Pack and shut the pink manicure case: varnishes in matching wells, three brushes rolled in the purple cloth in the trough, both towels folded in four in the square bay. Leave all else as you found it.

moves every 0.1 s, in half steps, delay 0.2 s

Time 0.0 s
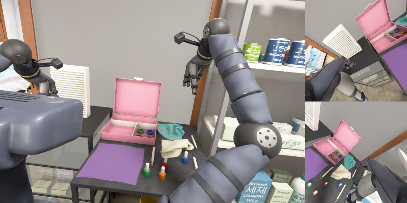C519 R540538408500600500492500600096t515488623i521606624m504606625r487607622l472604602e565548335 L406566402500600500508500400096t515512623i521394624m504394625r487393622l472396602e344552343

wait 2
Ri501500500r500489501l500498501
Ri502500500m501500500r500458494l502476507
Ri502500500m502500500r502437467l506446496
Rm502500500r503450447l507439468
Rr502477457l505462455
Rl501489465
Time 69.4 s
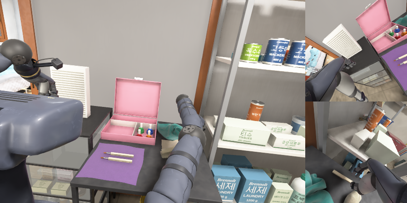C519 R574618466499599514600501500017t515531625i524562626m507563625r490541566l479539559e541578379 L406566402500600500508500400096t515512623i521394624m504394625r487393622l472396602e344552343

R504538499
R500522500500500500500
hold
hold
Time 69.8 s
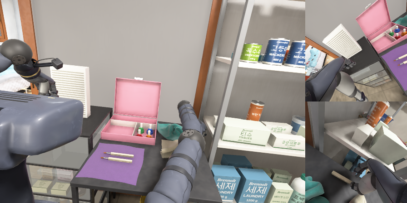C519 R576625467500599514600500498017t515531625i524562626m507563625r490541566l479539559e543582379 L406566402500600500508500400096t515512623i521394624m504394625r487393622l472396602e344552343

hold
R500510500t500496500i500504500m499503500
R500520500
R500526500t500497500
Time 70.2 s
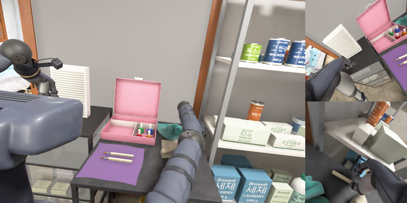C519 R575626467500599514600500498018t515530625i524563626m507564625r490541566l479539559e543582379 L406566402500600500508500400096t515512623i521394624m504394625r487393622l472396602e344552343

R499526498m500501500
R499524498
R500522500
R498514501
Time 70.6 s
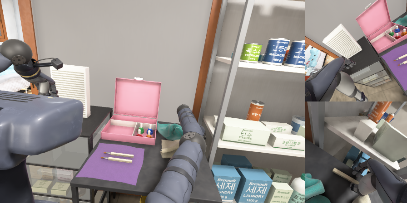C519 R575632467500599514600500498024t515527625i524566626m506566625r490541566l479539559e544584379 L406566402500600500508500400096t515512623i521394624m504394625r487393622l472396602e344552343

hold
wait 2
Rt500505500i500495500m500497501
Rt500506500i500494500m500496501
Ri500494500m500496500
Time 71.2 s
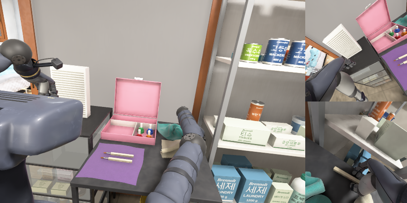C519 R575633467500599514600500498024t515527625i524566626m506566625r490541566l479539559e544585379 L406566402500600500508500400096t515512623i521394624m504394625r487393622l472396602e344552343

Rt500505500i500494500m500495500
Rt500505500i500494500m500495500
Rt500505500i500494500m500495500
Rt500500499i499499499m500495500
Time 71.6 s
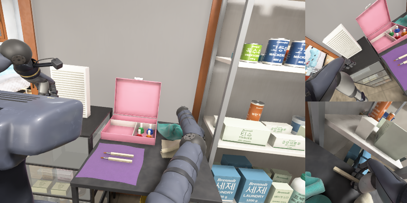C519 R575633467500599514600500498011t515534625i524559626m506561625r490541566l479539559e544585379 L406566402500600500508500400096t515512623i521394624m504394625r487393622l472396602e344552343

Rt501505498i499496498m500499499
Rt501511497i498494498m500497499r500500498l500500499
Rt502517495i499492498m500496498r500500497l500500497
Rt502517494i498491497m500495497
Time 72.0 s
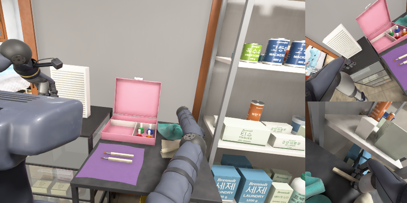C519 R575633467500599514600500498009t515533625i524557626m506558625r490541566l479539559e544585379 L406566402500600500508500400096t515512623i521394624m504394625r487393622l472396602e344552343

Rt502516495r500500497l501500497
Rm499494497r500500497
Rl501501498
Rr500500497l500500498
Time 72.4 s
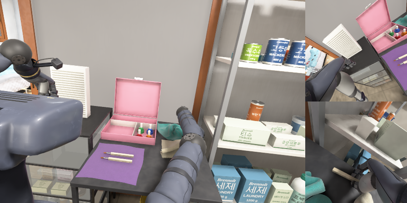C519 R575633467500599514600500498007t515535624i524557626m507558625r490541562l479540556e544585379 L406566402500600500508500400096t515512623i521394624m504394625r487393622l472396602e344552343

R502498499
R502488499r500501497l500500498e496486501
R500474500e491482504
R498466501
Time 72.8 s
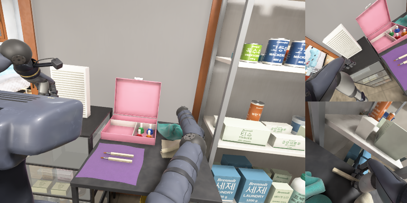C519 R575633467500599514600500498007t514535625i524557626m506558625r490540559l479540554e544584379 L406566402500600500508500400096t515512623i521394624m504394625r487393622l472396602e344552343

R499466498r499501498l500501499
R500466500
R500466500
R499466498
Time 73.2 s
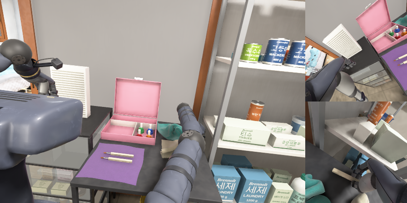C519 R575626467500599514600500498007t514535625i524557626m506558625r490542557l479541552e542581379 L406566402500600500508500400096t515512623i521394624m504394625r487393622l472396602e344552343

R497464500
R486464498499496498500
R474466494499494498500
R458476488500490500500
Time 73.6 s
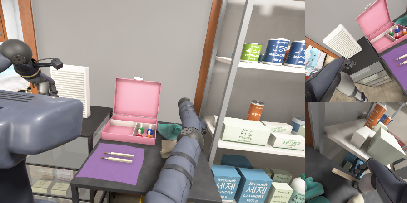C519 R575619467500599514600500499007t514535625i524557626m506558625r490542556l478541551e541578379 L406566402500600500508500400096t515512623i521394624m504394625r487393622l472396602e344552343

R445484485500486500500
R437490483500484500500
R433492481501482502500e526474474
R428496475498476501500e526474472
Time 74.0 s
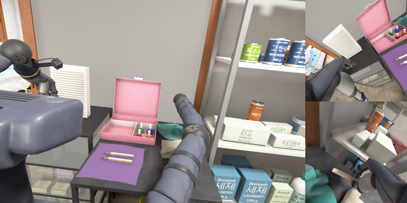C519 R565614464500599514600499507007t514535625i524557626m506558625r490542556l478541551e547573374 L406566402500600500508500400096t515512623i521394624m504394625r487393622l472396602e344552343

R424498468498470501500e531480468
R421500465498466501500e533486470
R425502463500466500500e531488471
R425504463500464500500e526492474
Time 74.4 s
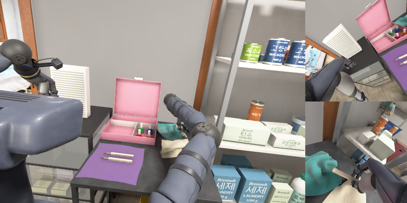C519 R548613458497599514596499527007t514535625i524557626m506558625r490542556l478541551e553568368 L406566402500600500508500400096t515512623i521394624m504394625r487393622l472396602e344552343

R423504464500464503500e521494478
R423504464498464501500
R425502463498464501500
R425502463498464501500
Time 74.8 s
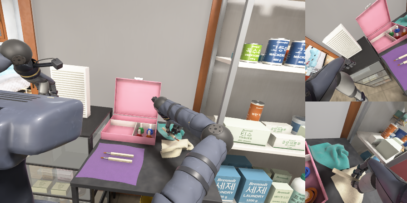C519 R532614450493599513586499551007t514535625i524557626m506558625r490542556l478541551e558567363 L406566402500600500508500400096t515512623i521394624m504394625r487393622l472396602e344552343

R425502463498464501500e506494491
R423504464498464501500e503492493
R423504464498464501500e499496498
R423504464500464500500e497496500
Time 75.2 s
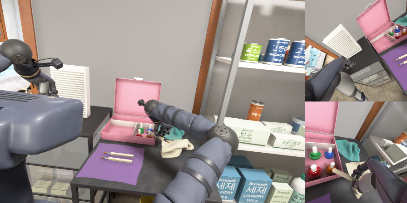C519 R515615442491599510569499572007t514535625i524557626m506558625r490542556l478541551e559566361 L406566402500600500508500400096t515512623i521394624m504394625r487393622l472396602e344552343

R423502464501464502500e496496501
R425502463500464503500e493498505
R425502463498466501500e490496507
R423504464500466500500e485494510
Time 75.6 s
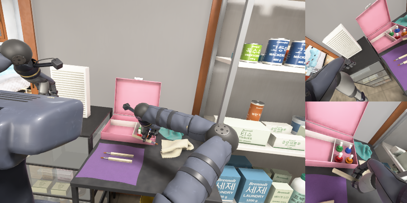C519 R498616434488599507547499588007t514535625i524557626m506558625r490542556l478541551e558565361 L406566402500600500508500400096t515512623i521394624m504394625r487393622l472396602e344552343

R422504462500464500500e484494512
R423504464498464501500e482496513
R429508465498466501500e480498514
R448522475500476500500
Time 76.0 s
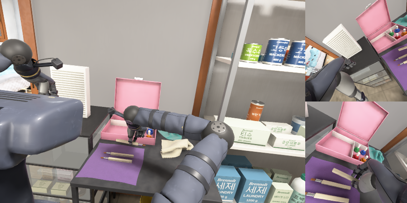C519 R481616426487599503523500597007t514535625i524557626m506558625r490542556l478541551e554563364 L406566402500600500508500400096t515512623i521394624m504394625r487393622l472396602e344552343

R470534485501486502500
R488538494
R499536498498498501500
R500532500
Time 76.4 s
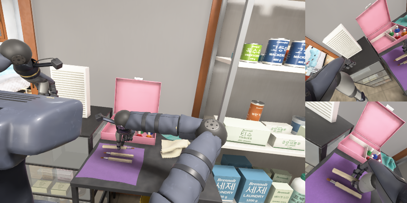C519 R471622421486599501507500600007t514535625i524557626m506558625r490542556l478541551e552565367 L406566402500600500508500400096t515512623i521394624m504394625r487393622l472396602e344552343

R500530500
R500518500
hold
hold
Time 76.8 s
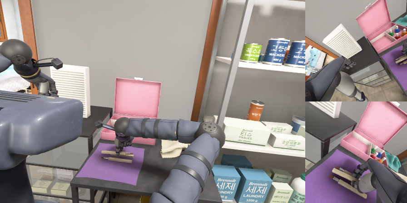C519 R471629421486599500506501600007t514535625i524557626m506558625r490542556l478541551e552568368 L406566402500600500508500400096t515512623i521394624m504394625r487393622l472396602e344552343

R500502500500504500500
R500506500500508500500
R500510500500510500500
R500508500500510500500
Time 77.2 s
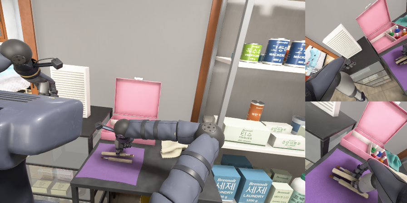C519 R471629421486599501509500600007t514535625i524557626m506558625r490542556l478541551e552568369 L406566402500600500508500400096t515512623i521394624m504394625r487393622l472396602e344552343

R500504500
hold
hold
hold
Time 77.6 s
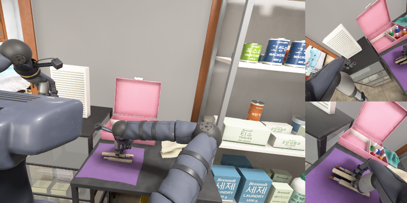C519 R471630421486599502514500599007t514535625i524557626m506558625r490542556l478541551e551568369 L406566402500600500508500400096t515512623i521394624m504394625r487393622l472396602e344552343

Rt501508498i499496499m500497499
Rt499500500i500499500m500499500
Rt500499500i500501500m500502500
Rt500497500i500503500m500503500
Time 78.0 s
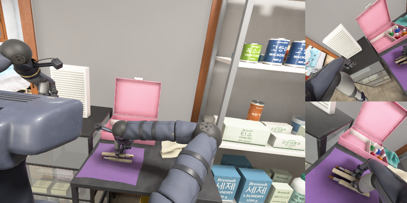C519 R471630421486599502514500599008t514535625i524557626m506559625r490542556l478541551e551568369 L406566402500600500508500400096t515512623i521394624m504394625r487393622l472396602e344552343

Rt500497500i500504500m500504500
Rt501492500i500509500m500508500r500499502l500500502
Rt501483499i500516499m500515500r501497503l500499504
Rt501473498i500520499m500522500r500499506l500499503
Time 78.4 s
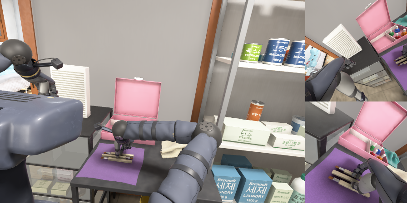C519 R471630421486599502514500599017t514531625i524562626m506563625r490542557l478541552e551568369 L406566402500600500508500400096t515512623i521394624m504394625r487393622l472396602e344552343

Rt501477498i500519499m500520500l501498503
Rt500489500m500517500r500499503l501499503
Rt500499501m500512500r500500502l501499503
Rm500504500r500500502
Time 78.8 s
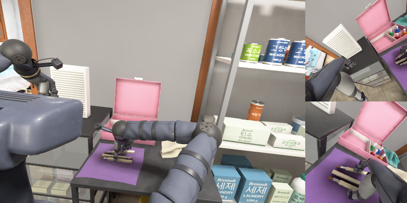C519 R471630421486599502514500599066t515505623i524585625m506587625r490540562l479539556e551568369 L406566402500600500508500400096t515512623i521394624m504394625r487393622l472396602e344552343

Rm500498500r500500502l500500502
Rt500501500m500496500r500500502
Rm500495500
hold
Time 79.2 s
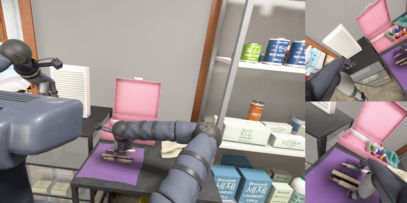C519 R471630421486599502514500599066t515507624i524586625m506590625r490540565l478539559e551568369 L406566402500600500508500400096t515512623i521394624m504394625r487393622l472396602e344552343

hold
R499496498501498494500t500491500i500509500m500508500
R497492500500494490500t500483499i500517500m500517500e486482500
R498490504499494488500t500483499m500517500
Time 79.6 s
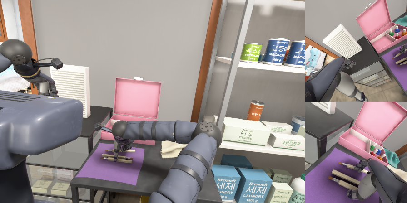C519 R472630421488599502513500599068t515505625i524588625m506588625r490540566l478539559e550568370 L406566402500600500508500400096t515512623i521394624m504394625r487393622l472396602e344552343

R499492506499496491500i499507500
R500496507500496493500i500503499
R500498510498496494500
R500500510498498494500
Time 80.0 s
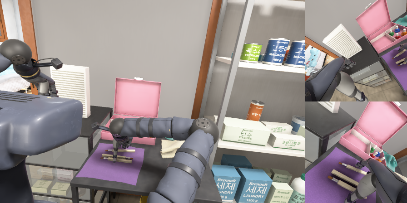C519 R471629422495600501509500600096t515489623i524604625m506605625r490540566l478539559e547565370 L406566402500600500508500400096t515512623i521394624m504394625r487393622l472396602e344552343

R500500510499498496500i500503499
R501500512501498494500
R500500510501498494500
R500500507500498497500
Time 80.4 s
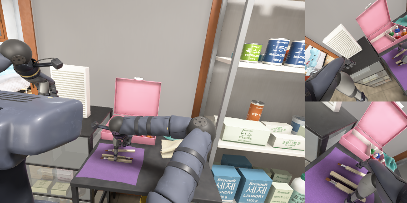C519 R472629424499600500507500600096t515489623i524602626m506605625r490540566l478539559e545565371 L406566402500600500508500400096t515512623i521394624m504394625r487393622l472396602e344552343

hold
hold
hold
R499508498
R499516498
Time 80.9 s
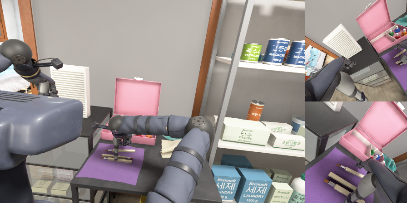C519 R472629425500600500507500600096t515489623i524603625m506605625r490540566l478539559e545565371 L406566402500600500508500400096t515512623i521394624m504394625r487393622l472396602e344552343

R500518500
R500516500
R500510500
hold
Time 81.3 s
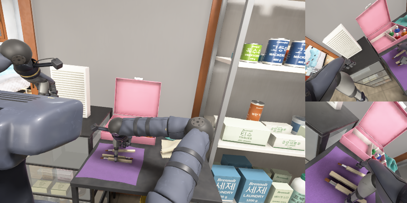C519 R472632425500600500507500600096t515489623i524603625m506605625r490540566l478539559e545567372 L406566402500600500508500400096t515512623i521394624m504394625r487393622l472396602e344552343

hold
hold
R500500497t500512501i500493500m500491500
R501500494t500515501i500490500m500488500
R500498493t500514501i500490500m500488500
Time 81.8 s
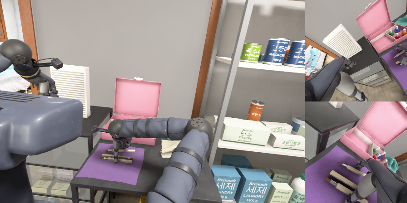C519 R472633425500600500507500600096t515491624i524601626m506603625r490540566l478539559e545567372 L406566402500600500508500400096t515512623i521394624m504394625r487393622l472396602e344552343

R500498493t500511500i500490500m500488500
R500500493t500512500i500489500m500488500
R500500493t500512500i500490500m500488500
Rt500511500i500490500m500488500
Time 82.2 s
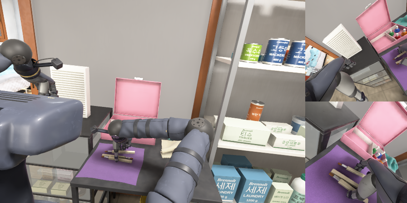C519 R472633424500600500506500600062t515509625i523586626m506586625r490540566l478539559e545567372 L406566402500600500508500400096t515512623i521394624m504394625r487393622l472396602e344552343

R499500496t500499500i500500499m500499500
R500500493t500504499i500497499m500498499r500501499l501500499
R500500493t500503500i500495500m500496500r500500501l501500500
R500498493t500504500i500495500m500495500r500500501
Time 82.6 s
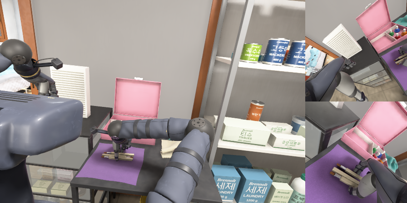C519 R471633422500600500507500600049t515516625i523580625m506579625r490540565l479539559e545567372 L406566402500600500508500400096t515512623i521394624m504394625r487393622l472396602e344552343

R498500494t500502500i500496500m500496500l500500501
R498500494t500504500r500500499
R500500493t500501500m500499500r500501500
R501500494t500503499i500499500m500498500r500500499
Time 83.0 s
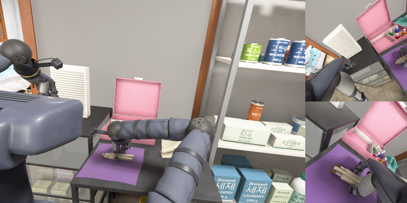C519 R471633421500600500507500600038t515520624i523574625m506574625r490540566l479539560e545566372 L406566402500600500508500400096t515512623i521394624m504394625r487393622l472396602e344552343

R501500494t500499500m500499500r500500501
R500500493
R498498494m500501500
hold
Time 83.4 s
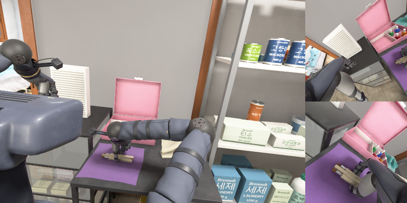C519 R471633420500600500507500600037t515521624i523573625m506573625r490540566l479539560e546566372 L406566402500600500508500400096t515512623i521394624m504394625r487393622l472396602e344552343

hold
hold
hold
hold
